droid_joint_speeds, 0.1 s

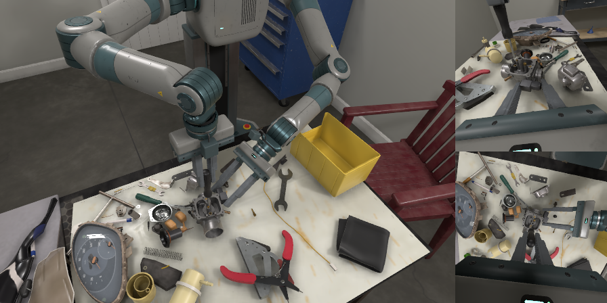R joints 99 48 -96 81 96 -91 -149, 687 -378 217, 1 1 -100, -3 100 1, 19. L joints 61 -1 -80 69 -102 32 -22, 645 -317 50, 15 -84 -53, -98 -19 1, 54. Torso joints 652. Camera 1120 -538 815, -60 30 -74, 44 90 1

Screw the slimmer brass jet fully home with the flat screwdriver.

[0.00, 0.00, 0.00, 0.00, 0.00, 0.00, 0.00, 1.00, 0.00, 0.00, 0.00, 0.00, -0.01, 0.00, 0.01, 0.61, 0.000]
